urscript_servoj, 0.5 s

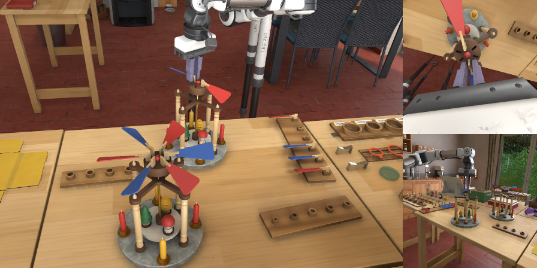R joints -35 111 83 98 66 93 -106, 711 -150 261, -3 -3 -100, 66 -75 0, 13. Torso joints 654. Base. Camera 1594 -136 703, -80 2 -59, -1 100 5
servoj([-0.6161, 1.9299, 1.4420, 1.7045, 1.1582, 1.6287, -1.8543])
rq_move(224)
set_torso([0.654])
set_base([0.000, 0.000, 0.0000])

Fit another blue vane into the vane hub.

servoj([-0.6499, 1.9662, 1.4049, 1.6823, 1.1257, 1.6707, -1.8352])
rq_move(227)
